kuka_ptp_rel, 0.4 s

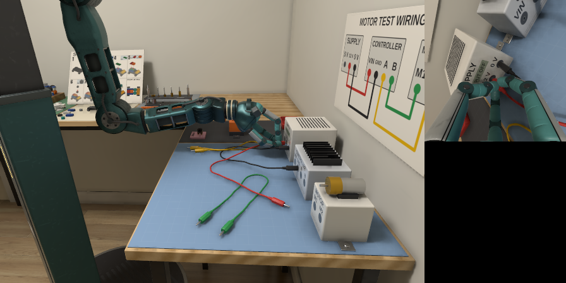R joints 39 -1 98 -69 -16 -112, 443 -367 47, 47 -63 -61, -36 50 -79, 1, tips 0 -1 146, 11 6 151, -11 7 152. Torso joints 641. Base. Camera -211 -781 364, 63 68 -39, 72 -69 -3

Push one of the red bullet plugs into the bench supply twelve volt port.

PTP_REL {A1 -0.14, A2 -0.72, A3 0.78, A4 -0.16, A5 -0.13, A6 0.13}
SET_thumb({thumb_x 0.0, thumb_y -4.9, thumb_z 2.7})
SET_index({index_x 22.5, index_y 13.0, index_z 14.6})
SET_middle({middle_x -23.4, middle_y 13.5, middle_z 15.6})
